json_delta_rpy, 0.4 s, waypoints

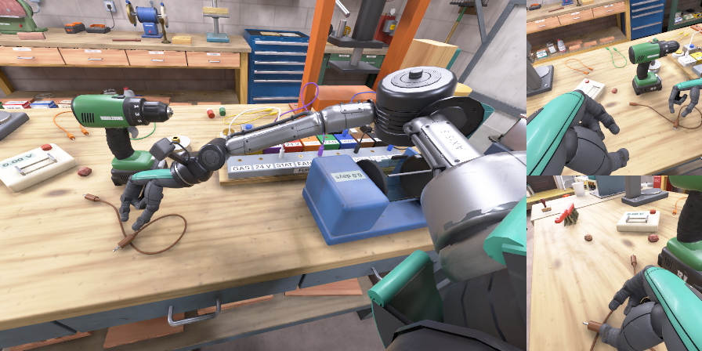R 472 29 46, -30 63 -72, 89 45 2, 11, tips 15 28 124, 16 64 125, 6 44 75, -9 40 66, -21 39 60. L 428 297 283, -15 -45 -88, -95 31 0, 11, tips 15 -28 124, 15 -65 125, 6 -43 74, -10 -40 66, -21 -39 60. Base. Head -32 36. Camera 128 -46 406, 62 -43 -66, -52 -85 6

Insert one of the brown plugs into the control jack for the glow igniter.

{"right": {"position": {"x": -14.5, "y": 16.9, "z": -27.4}, "rotation": {"roll": 0.6, "pitch": -0.9, "yaw": -2.0}, "thumb": {"thumb_x": -0.1, "thumb_y": 0.3, "thumb_z": 0.0}, "index": {"index_x": -0.2, "index_y": 0.7, "index_z": 0.1}, "middle": {"middle_x": -0.1, "middle_y": 0.0, "middle_z": -0.1}, "ring": {"ring_x": 0.0, "ring_y": 0.0, "ring_z": -0.2}, "little": {"little_x": -0.4, "little_y": 0.3, "little_z": 0.7}}, "left": {"position": {"x": 0.0, "y": 0.2, "z": -0.1}, "thumb": {"thumb_x": 0.2, "thumb_y": -0.3, "thumb_z": -0.2}, "index": {"index_x": -0.7, "index_y": 0.5, "index_z": 0.1}, "middle": {"middle_x": -0.4, "middle_y": -0.4, "middle_z": -0.5}, "ring": {"ring_x": 0.0, "ring_y": 0.0, "ring_z": -0.6}, "little": {"little_x": 0.3, "little_y": 0.1, "little_z": 0.1}}, "base": {"forward": -0.1, "left": 0.0, "turn_left": 0.0}}
